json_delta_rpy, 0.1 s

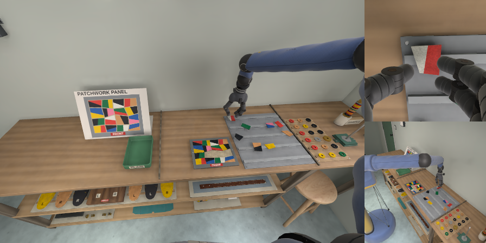R 859 -420 61, 0 1 -100, -8 -100 -1, 29, tips 0 -27 176, 15 25 178, -15 25 178. Base. Head -5 45. Camera 139 -14 735, 70 -5 -71, -8 -100 0

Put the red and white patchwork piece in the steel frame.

{"arm": {"position": {"x": 0.8, "y": -0.2, "z": 0.3}, "rotation": {"roll": 0.1, "pitch": -0.1, "yaw": 0.3}}}
